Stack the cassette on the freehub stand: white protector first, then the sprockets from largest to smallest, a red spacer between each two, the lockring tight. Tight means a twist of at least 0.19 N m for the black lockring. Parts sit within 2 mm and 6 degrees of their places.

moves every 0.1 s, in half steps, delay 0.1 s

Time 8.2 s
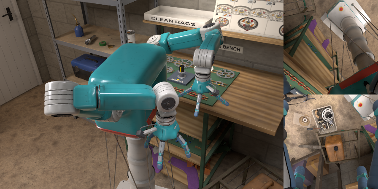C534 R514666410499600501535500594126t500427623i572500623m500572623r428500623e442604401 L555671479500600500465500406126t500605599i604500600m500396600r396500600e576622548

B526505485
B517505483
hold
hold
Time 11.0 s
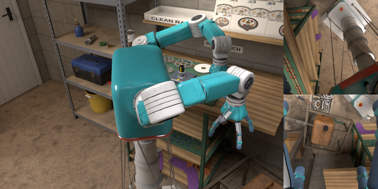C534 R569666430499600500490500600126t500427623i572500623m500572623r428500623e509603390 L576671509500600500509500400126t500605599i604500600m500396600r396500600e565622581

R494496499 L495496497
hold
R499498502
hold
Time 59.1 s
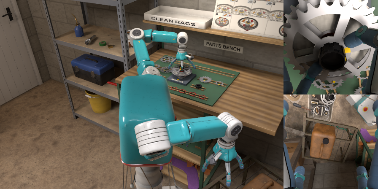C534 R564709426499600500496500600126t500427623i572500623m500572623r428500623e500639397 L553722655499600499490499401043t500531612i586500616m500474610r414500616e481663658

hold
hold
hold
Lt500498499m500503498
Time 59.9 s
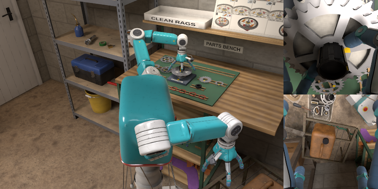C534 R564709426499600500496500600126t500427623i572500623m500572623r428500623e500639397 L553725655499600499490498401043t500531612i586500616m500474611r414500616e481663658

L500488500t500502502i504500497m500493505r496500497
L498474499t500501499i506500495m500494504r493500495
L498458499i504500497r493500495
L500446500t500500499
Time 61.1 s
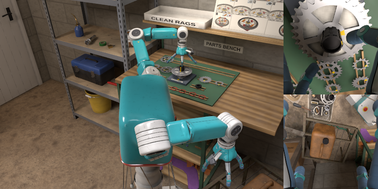C534 R564709426499600500496500600126t500427623i572500623m500572623r428500623e500639397 L553712655499600499490498401055t500535615i592500612m500466615r404500609e481662657

L500498500i503500497
Li503500497
L500498500
Li502500498
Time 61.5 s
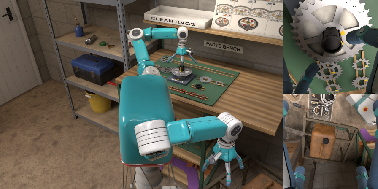C534 R564709426499600500496500600126t500427623i572500623m500572623r428500623e500639397 L553712655499600499490498401055t500535615i594500611m500466615r404500609e481662657

hold
Lt500502502i501500499m500498502r501500501
Lt500511506i496500502m500489506r506500505
Lt500524509i488500507m500476509r515500510
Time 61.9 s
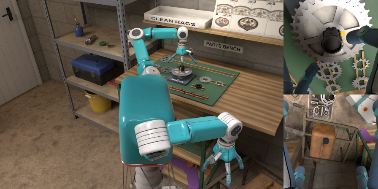C534 R564709426499600500496500600126t500427623i572500623m500572623r428500623e500639397 L553712655499600499490498401056t500535615i593500612m500466615r404500609e481662657

Lt500532506i483500510m500471507r520500513
Li486500507m500475503r518500510
Lt500512500i492500503m500482499
Lt500506499i498500500
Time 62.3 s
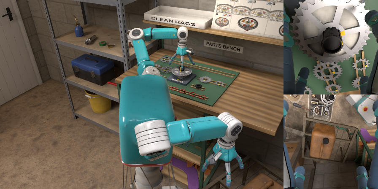C534 R564709426499600500496500600126t500427623i572500623m500572623r428500623e500639397 L553712655499600499490498401117t500567624i574500624m500436624r422500621e481662657

Lt500504499i502500498m500496499
Li503500497
L501496494t500490500i496500497m500509500r509500500
L504492487t500487500i491500497m500512500r513500500
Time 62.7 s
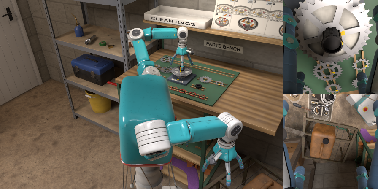C534 R564709426499600500496500600126t500427623i572500623m500572623r428500623e500639397 L553712655499600499490498401126t500573623i570500626m500427623r427500623e481662657

L510490474500498500500t500489500m500511500r512500500
L515492460500494500500t500492500i492500499m500511500r511500500
L519494451500494500500t500494500i489500500m500511500r512500500
L521498442500494500500t500495500i488500500m500511500r512500500
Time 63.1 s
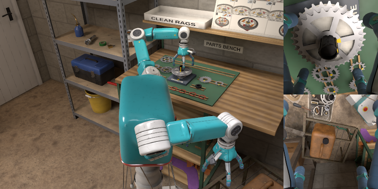C534 R564709426499600500496500600126t500427623i572500623m500572623r428500623e500639397 L555711649500600499492499400105t500559624i560500623m500441623r441500623e484663658

L524500436501492498500t500495500i489500500m500511500r512500500
L526500432501492498500t500494500i489500500m500511500r512500500
L526506432500492500500t500493500i488500500m500511500r512500500
L525514434500492500500t500492500i488500500m500512500r512500500
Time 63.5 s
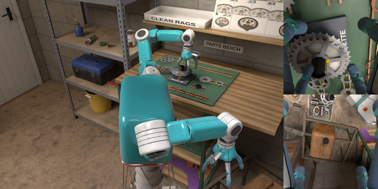C534 R564709426499600500496500600126t500427623i572500623m500572623r428500623e500639397 L561711636500600499497499400084t500552624i546500623m500454623r455500623e493666661

L524522436500492500500t500491500i489500500m500511500r505500500
L524526436500492500500t500492500i495500500m500505500r505500500
L523528438500492500500t500489500i495500500m500504500r504500500
L522532440501492498500t500497499i494500499m500506499r506500499e566524496
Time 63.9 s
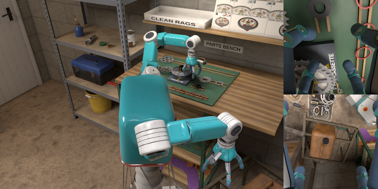C534 R564709426499600500496500600126t500427623i572500623m500572623r428500623e500639397 L566716621500600499503499400063t500542624i534500623m500466624r465500623e507672663

L522534440501492498500t500489497i481500494m500519494r519500494e566522492
L522532440500492500500t500497500i498500500m500502500r501500500
L522532440500492500500t500490498i492500497m500509497r509500497
L521532442501494498500t500500501i509500502m500491502r491500502
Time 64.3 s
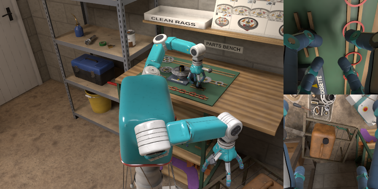C534 R564709426499600500496500600126t500427623i572500623m500572623r428500623e500639397 L571724608500600500509500400042t500532622i523500621m500477621r477500621e522678661

L519530447501494498500
L516526452500494500500i508500502
L515520460500496500500
L512516470500496500500
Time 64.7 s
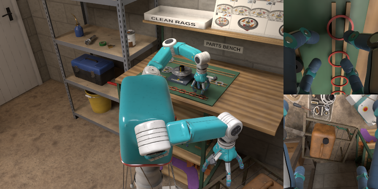C534 R564709426499600500496500600126t500427623i572500623m500572623r428500623e500639397 L576730596501600501514501401048t500532623i530500623m500470623r469500622e536684657

L507510481
hold
hold
hold
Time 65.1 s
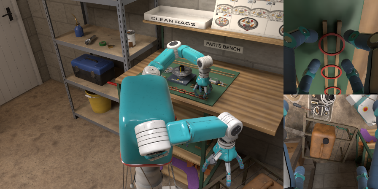C534 R564709426499600500496500600126t500427623i572500623m500572623r428500623e500639397 L577733592500600501516501401050t500532623i531500623m500468623r468500623e541686654

hold
L498508499
L496518498
L496524498
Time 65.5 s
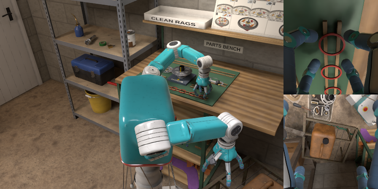C534 R564709426499600500496500600126t500427623i572500623m500572623r428500623e500639397 L577734592501600501516500401050t500532623i532500623m500468623r468500623e541686654

L496522498
hold
hold
hold
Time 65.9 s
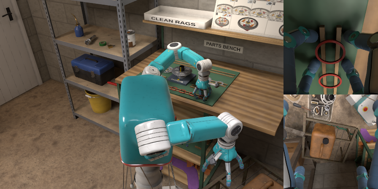C534 R564709426499600500496500600126t500427623i572500623m500572623r428500623e500639397 L577738591501600501516500401050t500532623i532500623m500468623r468500623e541688654

L499496502t500495500i496500500m500504500r504500500
L499494502
Lt500495500i496500500m500504500
Lt500495500i496500500m500504500r504500500
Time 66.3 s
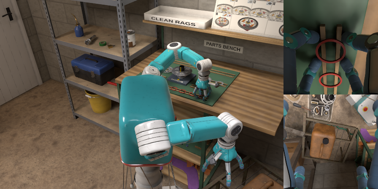C534 R564709426499600500496500600126t500427623i572500623m500572623r428500623e500639397 L577738592500600501516500401043t500528623i529500623m500471623r471500623e541688654

Lt500495500i496500500m500504500r504500500
L498494499t500501500i496500500m500504500
L498480504i501500500m500499500r504500500
L495466511t500496499i497500499m500503499r502500500
L485460535t500496499
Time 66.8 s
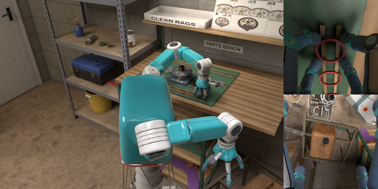C534 R564709426499600500496500600126t500427623i572500623m500572623r428500623e500639397 L577736592500600501516501401040t500527623i526500623m500474623r474500623e541687654

L475458561r501500499
L468458580
L465458587r502500499
L464458589
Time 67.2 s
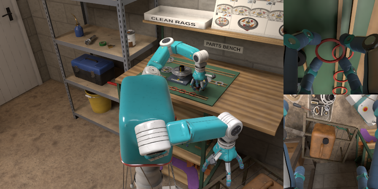C534 R564709426499600500496500600126t500427623i572500623m500572623r428500623e500639397 L573728604501600501516500401038t500525623i526500623m500473623r474500623e527681660

L466458590
L466460590
L466460590
L466460590500500500500
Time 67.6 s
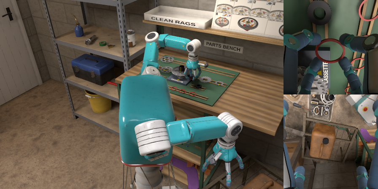C534 R564709426499600500496500600126t500427623i572500623m500572623r428500623e500639397 L565719623501600501516500401038t500525623i526500623m500473623r474500623e504671663

L463464591
L464476589499500502500e434480484
L468486585
L475498566
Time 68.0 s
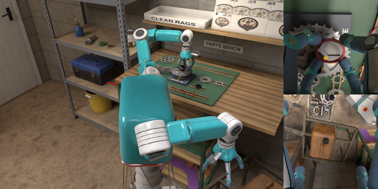C534 R564709426499600500496500600126t500427623i572500623m500572623r428500623e500639397 L558713643500600500516500401038t500525623i526500623m500473623r474500623e487664659

L482504542
L492502521
hold
L500500500
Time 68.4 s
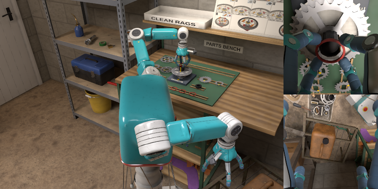C534 R564709426499600500496500600126t500427623i572500623m500572623r428500623e500639397 L554713653500600500516500401038t500525623i526500623m500473623r474500623e482662657

hold
Li498499499m499503499r502499499
hold
L498502499i499499500m499503499r502499500
L495510502
L494516504499500502500
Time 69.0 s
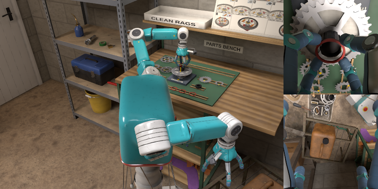C534 R564709426499600500496500600126t500427623i572500623m500572623r428500623e500639397 L554713653500600500516500401038t500525623i526500623m500473623r474500623e482662657

L496516500i498499499m499503499r502499499
L498518499
L500526500
L500524500i498499500m499503500r502499500
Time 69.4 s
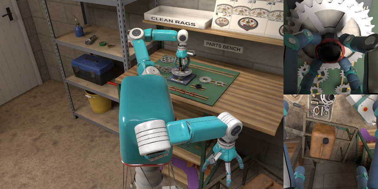C534 R564709426499600500496500600126t500427623i572500623m500572623r428500623e500639397 L553718654499600500516500401038t500525623i526500623m500473623r474500623e481662657

Li498499500m499503500r502499500
Li498499500m499503499r502499500
Li498499500m499503499r502499500
Li498499499m499503499r502499499
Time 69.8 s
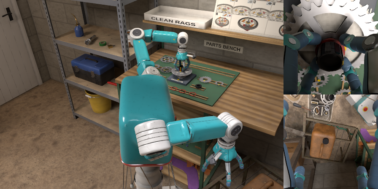C534 R564709426499600500496500600126t500427623i572500623m500572623r428500623e500639397 L553721654499600500516500401038t500525623i526500623m500473623r474500623e481662657

Lt500499500i499499500m500501500r501499500
L498496499t500499500i500500499m500500501r500500499
L500494500t500502500i502500500m500498500r498500500
L500494500t500503500i503500500m500497500r497500500
L500488500t500505500i504500500m500496499r496500500
